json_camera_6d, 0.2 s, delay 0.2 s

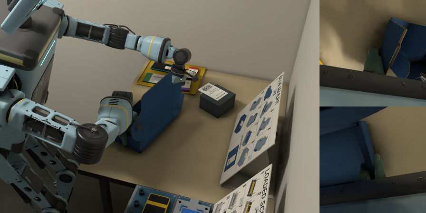R -136 138 1566, 1 77 64, -57 53 -63, 9. L 48 -30 1770, -25 92 31, -52 14 -84, 0. Base. Camera 1131, 0 -77 -64
{"right": {"position": [-0.136, 0.138, 1.566], "rotation": [0.818, 0.359, -0.449, -0.575, 0.528, -0.625], "gripper": 0.009}, "left": {"position": [0.048, -0.030, 1.770], "rotation": [0.817, 0.366, -0.445, -0.522, 0.141, -0.841], "gripper": 0.000}, "base": [0.000, 0.000, 0.000]}

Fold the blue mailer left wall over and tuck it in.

{"right": {"position": [-0.136, 0.147, 1.572], "rotation": [0.817, 0.363, -0.448, -0.576, 0.524, -0.627], "gripper": 0.006}, "left": {"position": [0.036, -0.046, 1.733], "rotation": [0.817, 0.367, -0.445, -0.479, 0.002, -0.878], "gripper": 0.000}, "base": [0.000, 0.000, 0.000]}
